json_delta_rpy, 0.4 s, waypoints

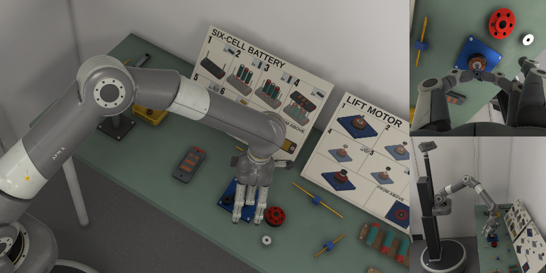R 574 -396 877, 0 0 -100, -89 -46 0, 13, tips 0 -20 159, 30 95 176, 0 16 160, -30 96 176. Camera -72 -502 1984, 54 22 -81, 50 -86 10

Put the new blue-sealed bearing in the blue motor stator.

{"arm": {"position": {"x": 0.7, "y": 0.6, "z": -5.6}, "grip": 0.00, "thumb": {"thumb_x": 0.0, "thumb_y": 10.3, "thumb_z": -5.7}, "index": {"index_x": 0.0, "index_y": 0.7, "index_z": -0.2}, "middle": {"middle_x": 0.0, "middle_y": -14.5, "middle_z": -7.5}, "ring": {"ring_x": 0.0, "ring_y": -0.2, "ring_z": 0.1}}}
